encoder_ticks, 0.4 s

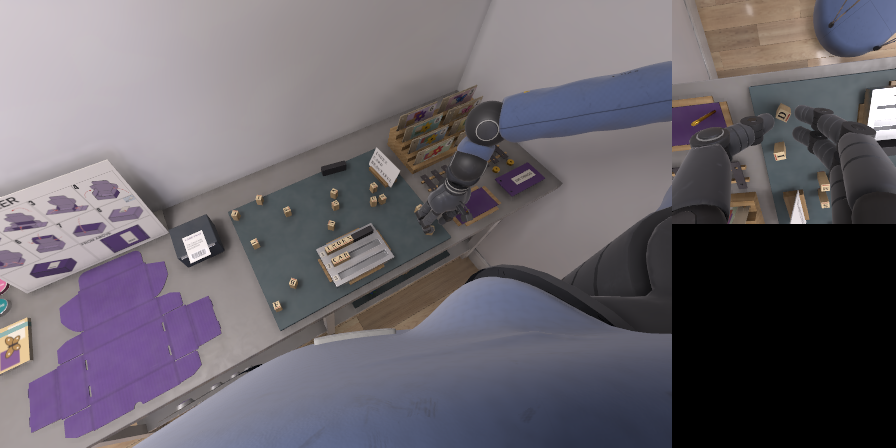R joints 84 74 -122 125 -59 -22 45, 453 -460 92, 0 0 -100, 1 100 0, 24, tips 0 -24 177, 15 22 178, -15 23 178. Torso joints 899. Head -19 60. Camera 116 -32 897, 46 -15 -87, -33 -95 -1
3007,2893,662,3466,1379,1801,2564,24,0,-24,177,15,22,178,-15,23,178,899,1832,2736

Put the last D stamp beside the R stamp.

3003,2892,662,3463,1381,1798,2565,24,0,-24,177,15,22,178,-15,22,178,899,1832,2734
